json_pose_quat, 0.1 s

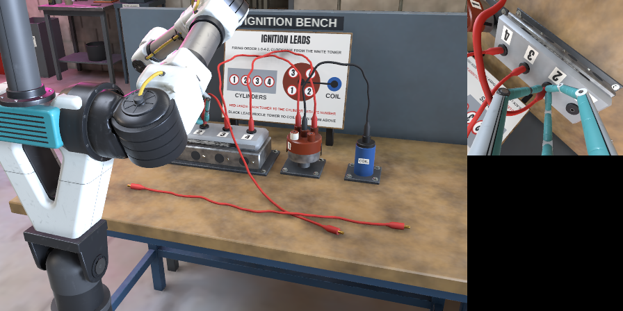R 700 22 131, 37 -24 -90, -6 96 -28, 8, tips 0 -13 200, 8 2 199, -1 9 198. Base. Camera -615 -610 699, 84 34 -43, 36 -93 -4
{"arm": {"position": [0.700, 0.022, 0.131], "rotation": [0.182, -0.058, 0.972, -0.134], "gripper": 0.008, "thumb": [0.000, -0.013, 0.200], "index": [0.008, 0.002, 0.199], "middle": [-0.001, 0.009, 0.198]}, "base": [0.000, 0.000, 0.000]}

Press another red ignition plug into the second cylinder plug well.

{"arm": {"position": [0.701, 0.022, 0.131], "rotation": [0.184, -0.057, 0.972, -0.134], "gripper": 0.032, "thumb": [0.000, -0.023, 0.200], "index": [0.018, 0.011, 0.199], "middle": [-0.020, 0.013, 0.199]}}
